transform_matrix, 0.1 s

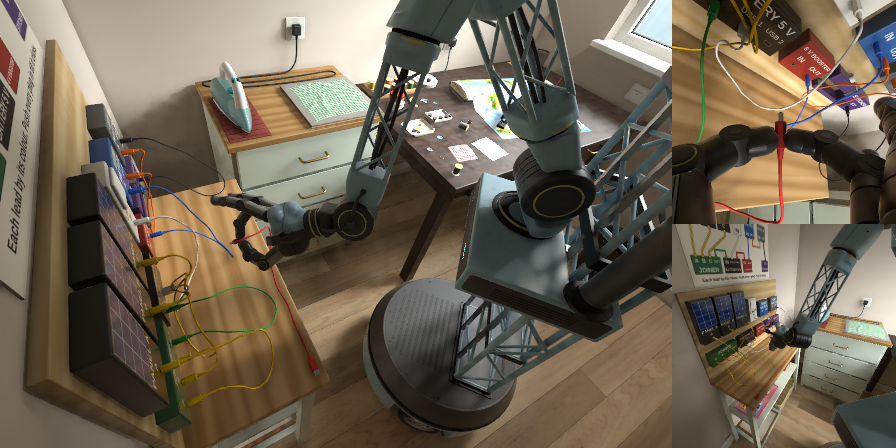R 654 335 924, 85 26 -47, 53 -48 70, 4, tips 0 -17 158, 30 94 177, 0 10 161, -30 94 177. Base. Camera 335 702 1519, 18 -64 -75, -92 -37 10
matrix: 0.043 0.532 0.846 0.654 0.842 -0.475 0.256 0.335 0.538 0.701 -0.468 0.924; gripper: 0.004; thumb: 0.000 -0.017 0.158; index: 0.030 0.094 0.177; middle: 0.000 0.010 0.161; ring: -0.030 0.094 0.177
base: 0.000 0.000 0.000

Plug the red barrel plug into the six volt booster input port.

matrix: 0.043 0.532 0.845 0.660 0.842 -0.475 0.256 0.346 0.538 0.701 -0.469 0.911; gripper: 0.000; thumb: 0.000 -0.010 0.154; middle: 0.000 -0.001 0.155; ring: -0.030 0.093 0.177
